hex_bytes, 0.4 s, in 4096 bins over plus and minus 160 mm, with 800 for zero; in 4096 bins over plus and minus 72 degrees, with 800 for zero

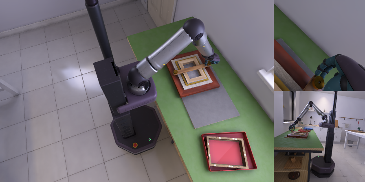R 499 1075 758, -1 100 -1, 88 1 48, 35, tips 15 22 124, 24 72 125, 6 72 125, -10 41 66, -22 39 59. Base. Camera 1989, -4 90 44, 100 4 0

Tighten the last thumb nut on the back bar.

8067FC8057FF7FC5C8A22800800800800800800800800800800800800800800800800800800
